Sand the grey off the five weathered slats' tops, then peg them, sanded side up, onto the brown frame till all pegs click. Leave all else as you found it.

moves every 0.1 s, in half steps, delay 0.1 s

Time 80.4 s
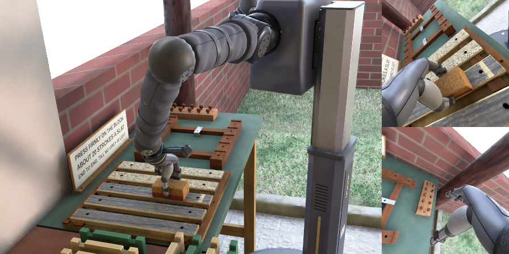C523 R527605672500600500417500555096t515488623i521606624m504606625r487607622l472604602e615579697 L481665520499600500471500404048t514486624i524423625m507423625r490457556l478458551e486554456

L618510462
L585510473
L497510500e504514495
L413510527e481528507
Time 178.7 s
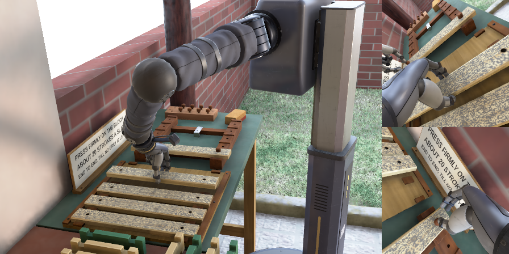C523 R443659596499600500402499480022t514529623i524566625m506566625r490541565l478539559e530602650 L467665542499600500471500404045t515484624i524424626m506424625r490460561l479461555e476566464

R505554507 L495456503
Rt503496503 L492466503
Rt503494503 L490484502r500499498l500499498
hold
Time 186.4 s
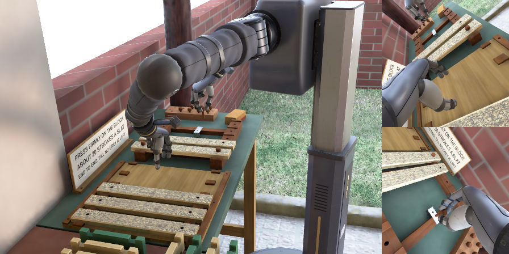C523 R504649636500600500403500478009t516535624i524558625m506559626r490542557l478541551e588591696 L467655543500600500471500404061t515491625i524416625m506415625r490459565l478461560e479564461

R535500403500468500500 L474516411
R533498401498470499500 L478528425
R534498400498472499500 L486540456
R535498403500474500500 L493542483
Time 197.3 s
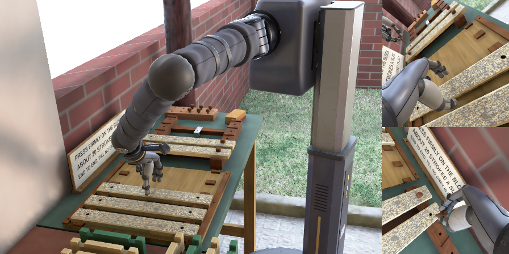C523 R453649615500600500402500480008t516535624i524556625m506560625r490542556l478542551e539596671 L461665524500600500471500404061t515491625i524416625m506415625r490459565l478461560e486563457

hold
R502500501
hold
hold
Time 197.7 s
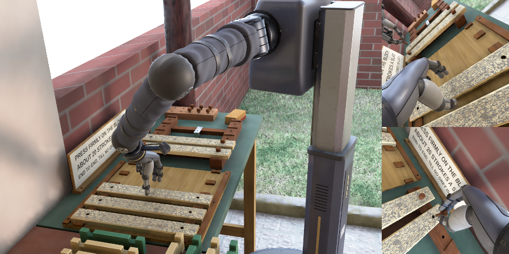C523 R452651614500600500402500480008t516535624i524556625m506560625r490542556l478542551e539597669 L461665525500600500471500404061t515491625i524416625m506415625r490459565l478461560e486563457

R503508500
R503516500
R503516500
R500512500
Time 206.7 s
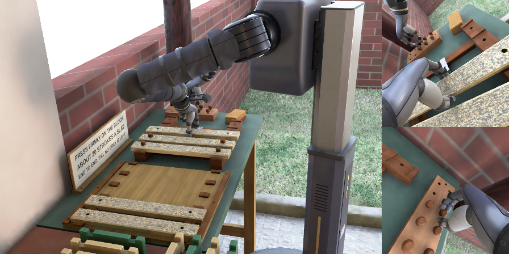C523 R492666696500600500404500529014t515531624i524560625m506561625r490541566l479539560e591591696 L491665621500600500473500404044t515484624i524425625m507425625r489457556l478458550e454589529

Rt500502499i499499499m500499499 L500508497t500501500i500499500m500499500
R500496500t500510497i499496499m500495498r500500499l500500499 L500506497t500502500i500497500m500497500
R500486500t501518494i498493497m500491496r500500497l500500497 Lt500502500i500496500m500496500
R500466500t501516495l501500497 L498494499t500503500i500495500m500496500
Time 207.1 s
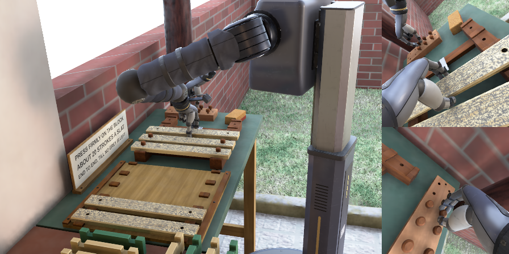C523 R492666696500600500404500529012t515532624i524559625m506560625r490541565l479539559e591591696 L491666621500600500473500404048t515487624i524423625m507423625r489457556l478458550e454589529

R501446498t501516495i498492497m499491496r500500497 L498482499
R507434483r500500497l501501497 L500472500t500501500m500498500r500502503l500501504
R514432462 L500466497t500503500i500496500m500496500r500501503l500501503
R523456438500492500500r500500497 L496460480m500496500r500502507l501502506
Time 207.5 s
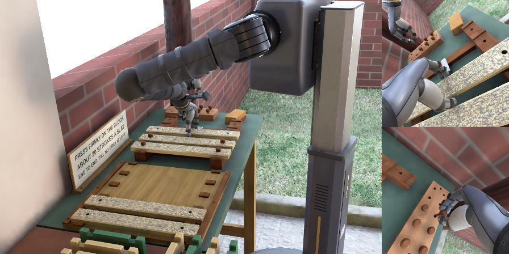C523 R493655694500600500404500529010t515534624i523558625m506559625r490540562l479539556e594587698 L491662621500600500473500404055t515489624i524419625m507419625r490457557l478459551e454587528

R530484417500484500500t502518494i499491497m500490496r500501497l500500498e517490502 L490460460r500500504l501501502
R534498407500476500500t502520493l500500498 L479476433r500500504l501502503
R535498406500472500500r500501497l500501498 L471492411r500500502l501501503e500466412
R538500405498468499500t502521492i498490496m500489495 L469500401500502500500r500500502l501500504
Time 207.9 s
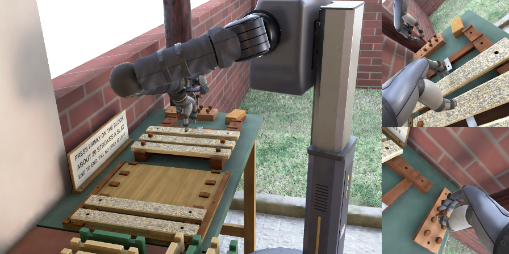C523 R499649678499600500402499518009t515534624i524557625m506559625r490541558l479540553e598584698 L488655612500600500473500404061t515491624i524415625m507415625r490459562l478461556e452582519

R535498408498466499500r500501498l500501499 L471500400r500500502l500500502
R535498408498466499500t502521492i497489496m499488494l500501499 L471500400
R535500408500466500500i497490496r500501499 L469502401r500501501
R535500408500464500500 L469502401
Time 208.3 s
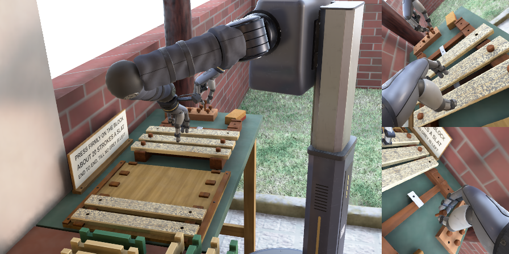C523 R507649657500600500400500493009t515534624i524557625m506559626r490542556l478541551e600585698 L482655590499600500473500404061t515492624i524415625m507415625r490459565l478461559e456574496

R535498408498464499500 L469502401
R535498408498466499500e479510497 L468502400498502499500
R535498408500468500500e471514496 L469502401
R535498408500468500500 L469502401
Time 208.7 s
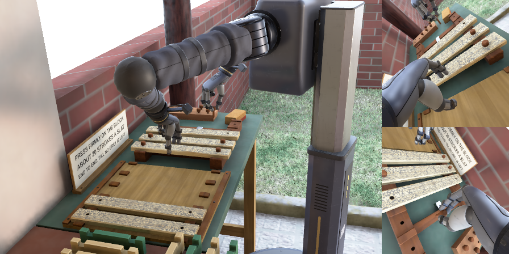C523 R515649636500600500406500467009t515534624i523558625m505559625r490542556l478542551e598588697 L475655567500600500472500404061t515492624i524415625m507415625r490460566l478461559e466568476

R534500410500470500500 L469502401
R530500417500476500500 L469500401
R527502430498484499500 L469500401
R518512455498492499500 L469502401500502500500
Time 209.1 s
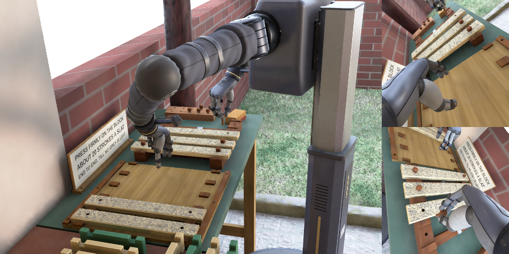C523 R522648617499600501415500447009t515534624i523558625m505559625r490542556l478542551e590594695 L468655545500600500472500404061t515492624i524415625m507415625r490460566l478461559e480564461

R508518478 L469502401
R502512494 L469500401
R500504500e503502500 L468504403e540498479
Re499496502 L471516411
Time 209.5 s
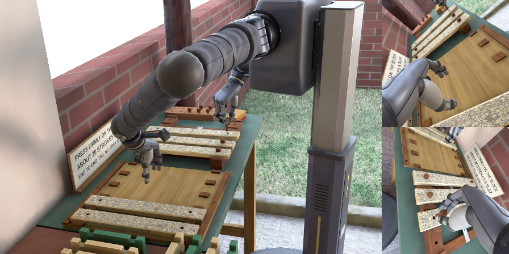C523 R524651610500600500417500444009t515534624i523558625m505559625r490542556l478542551e587599692 L461655523500600501472501404061t515492624i524415625m507415625r490460566l478461559e492561453

R500500500 L476528424
L486538453497502500500
L495542485
Rt501521492 L500528500
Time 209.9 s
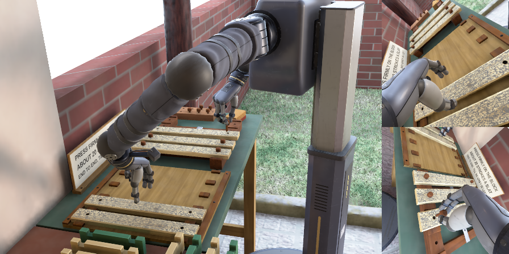C523 R524651610500600500417500444009t515534624i523558625m505559625r490542556l478542551e587598692 L456661507500600500471500404061t515492624i524415625m507415625r490460566l478461559e494561452

hold
hold
hold
hold
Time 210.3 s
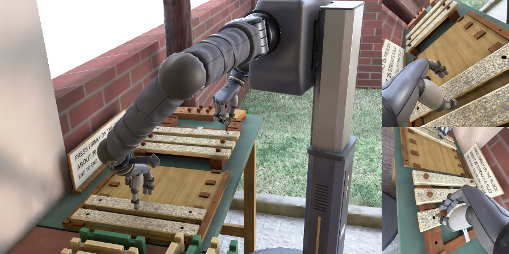C523 R524651610500600500417500444009t515534624i523557625m505559625r490542556l478542551e587598692 L456665507500600500471500404061t515492624i524415625m507415625r490460566l478461559e492562453

hold
hold
L500500503
hold
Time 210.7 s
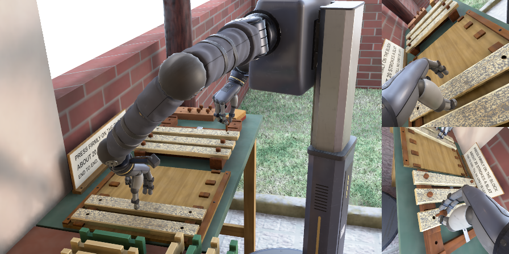C523 R524651610500600500417500444009t515534624i523557625m505559625r490542556l478542551e587598692 L456665507500600500471500404061t515492624i524415625m507415625r490460566l478461559e492562453

hold
hold
R503508503
R503516505
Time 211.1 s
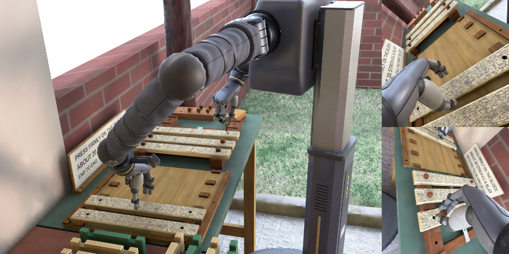C523 R524651610500600500417500444009t515534624i523557625m505559625r490542556l478542551e587598692 L456665507500600500471500404061t515492624i524415625m507415625r490460566l478461559e491562453

R502516504
R502512501
R500512500
R500516500
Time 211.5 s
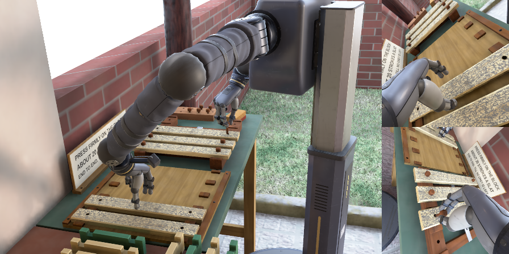C523 R525654611500600500417500444008t515534624i523557625m505559625r490542556l478542551e589599692 L456664507500600500471500404061t515492624i524415625m507415625r490460566l478461559e491562453

R500522500
R500524497
R500520497
R503520500
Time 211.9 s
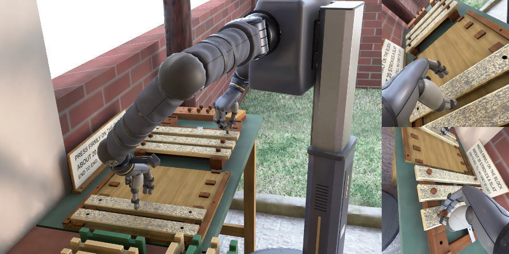C523 R525658610500600500417500444008t515534624i523557625m505558625r490542556l478542551e589601691 L456665507500600500471500404061t515492624i524415625m507415625r490460566l478461559e491562453

R503514500
R502506501t500521492
hold
hold
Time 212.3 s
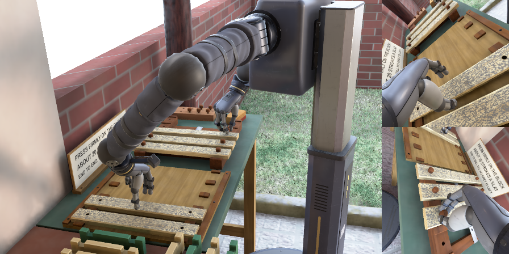C523 R525660610500600500417500444008t515534624i523557625m505558625r490542556l478542551e590602690 L456665507500600500471500404061t515492624i524415625m507415625r490460566l478461559e491562453

R500502500t500511497i499495499m500494498
R498502499t501500500i500500501m500499500
Rt500498500i500502500m500501500
R500500500t500498500i500503500m500503500
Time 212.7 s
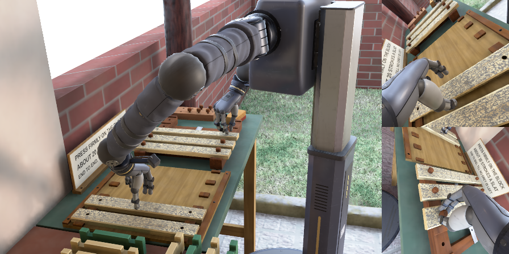C523 R524660610500600500417500444010t515533625i524557626m505559625r490542556l478542551e589602690 L456665507500600500471500404061t515492624i524415625m507415625r490460566l478461559e491562453

R500490500t500497499i500504499m500504499
R500478500t500496500i500506500m500505500r500499502l500499501
R500472500m501504500r500497503l501497503
R498472499i500504500r500498506l501498505
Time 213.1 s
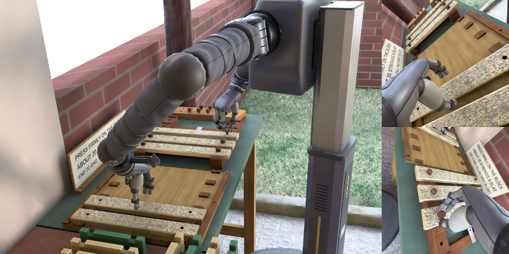C523 R524657610500600500417500444019t515529624i523563625m505564625r490542557l478541552e589601691 L456665507500600500471500404061t515492624i524415625m507415625r490460566l478461559e491562453

R484480491i500502500r500499504l500499503
R472492481r500500503l500500502
R479502484r500500502l500500502
R493508496r500500502
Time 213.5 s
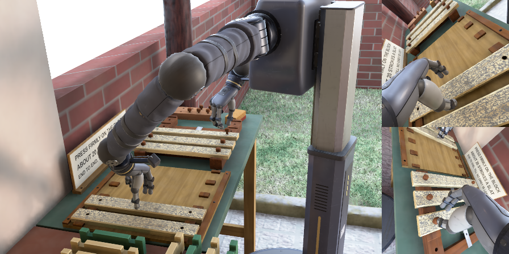C523 R521654607500600500417500444023t515528624i524566625m506566625r490540562l478539556e584602690 L456665507500600500471500404061t515492624i524415625m507415625r490460566l478461559e491562453

R502518501r500500502
R503526503r500500502l500500502
R502530501r500500502
R502538501r500500502
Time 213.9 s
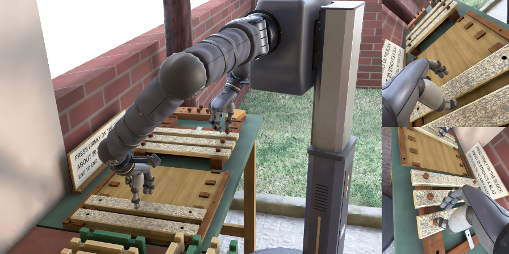C523 R520657608500600500417500444021t515529624i524566625m506566625r490540564l478539558e584603689 L456664507500600500471500404061t515492624i524415625m507415625r490460566l478461559e491562453

R502536501l501500501
R503536503
R505538504t501499501
hold
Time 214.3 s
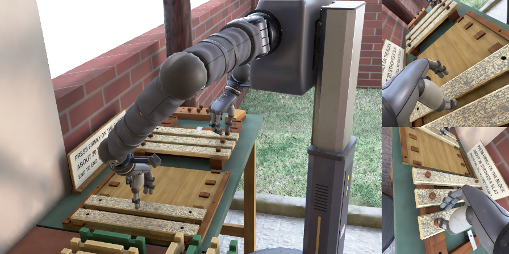C523 R521659607500600500418500443022t513529623i524566625m506566625r490540566l479539559e584604688 L456664507500600500471500404061t515492624i524415625m507415625r490460566l478461559e491562453

Rt503497502
Rt504497502
R500532506
R500510506t505496503e506496502
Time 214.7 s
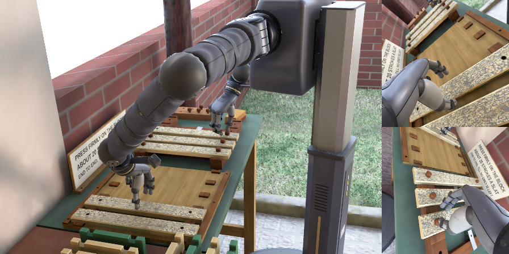C523 R521659607500600501418501443021t513529623i524566625m506566625r490540566l479539559e584605688 L456665507500600500471500404061t515492624i524415625m507415625r490460566l478461559e491562453

R498488509
R488476529497512503500
R478476558497522503500t500499500
R471488581499528502500t498502499
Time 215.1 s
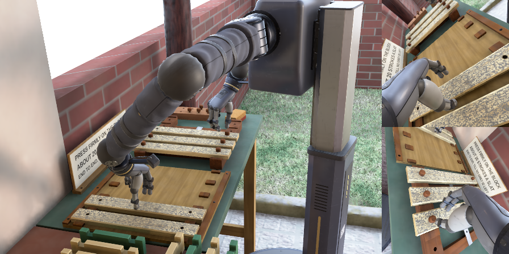C523 R519656612500600500414500449025t518525626i524566625m506566625r490540566l479539559e585602690 L455665507500600500471500404061t515492624i524415625m507415625r490460566l478461559e491562453

R461498596500532500500
R457502601500534500500
R457502601502534501500
R459500602502536501500e515478510
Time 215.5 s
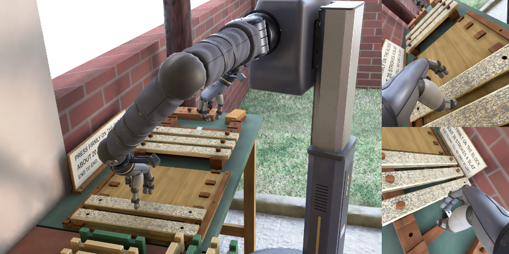C523 R510656633500600500404500471023t516528625i524566625m506566625r490540566l479539559e592596694 L456664507500600500471500404061t515492624i524415625m507415625r490460566l478461559e491562453

R460500600500536500500e508480509
R459500602500536500500e503488505
R457502601500536500500e500494503
R457502601502536501500e493494502
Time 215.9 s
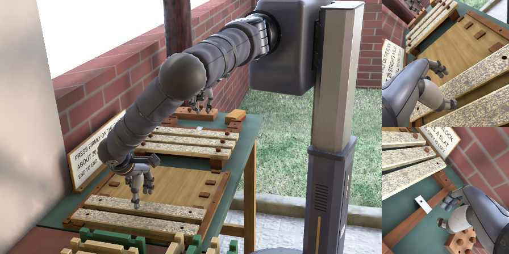C523 R501656656500600500400500499023t516528625i523566625m506566625r490540566l479539559e594592696 L456664507500600500471500404061t515492624i524415625m507415625r490460566l478461559e492562453

R458502599502534501500 L500500500
R461502596500530500500
R463504590500526500500
R472512568502518501500
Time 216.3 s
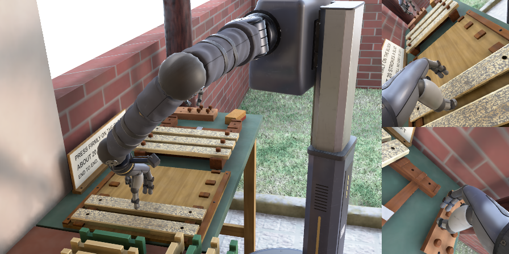C523 R492656678500600499403500523023t516528625i523566625m506566625r490540566l479539559e592591696 L456664507500600500471500404061t515492624i524415625m507415625r490460566l478461559e491562453

R484522542503508500500
R494516519
R499506504
hold
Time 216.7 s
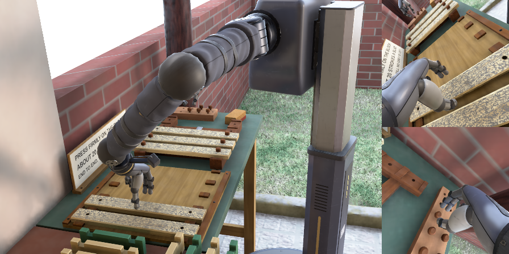C523 R489659686500600500404500529023t516528625i523566625m506566625r490540566l479539559e589592695 L456664507500600500471500404061t515492624i524415625m507415625r490460566l478461559e491562453

hold
R500510500
R501520498
R501524498
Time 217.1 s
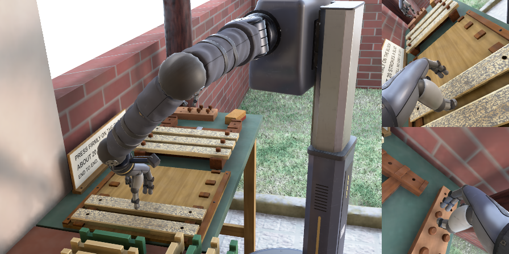C523 R489661686500600501404500529023t516528625i523566625m506566625r490540566l479539559e589592695 L456664507500600500471500404061t515492624i524415625m507415625r490460566l478461559e491562453

R500524500t499505499i500496500m500496500
R500522500t499506499
R500514500t500506500i500495500m500495500
R500506500t500504500i500495500m501495500
